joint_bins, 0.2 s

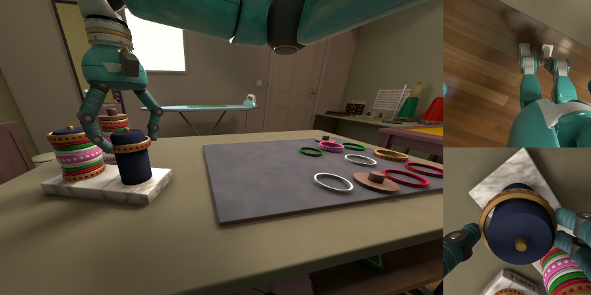R joints 98 43 -63 92 -92 97 145, 506 -60 112, -1 2 -100, -25 97 2, 64, tips 0 -41 145, 12 40 147, -12 40 147. L joints 105 68 -37 124 -57 115 0, 328 179 304, 0 0 -100, 0 -100 0, 126, tips 0 75 145, 12 -74 147, -12 -74 147. Torso joints 435. Base. Head -34 20. Camera 180 -52 192, 78 -53 -34, -56 -83 0

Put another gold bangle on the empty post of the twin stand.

117 125 122 127 117 117 127 100 128 128 128 128 128 128 128 128 128 128 128 128 128 128 128 128 255 128 128 128 128 128 128 128 128 128 128 128 128 128 128 128
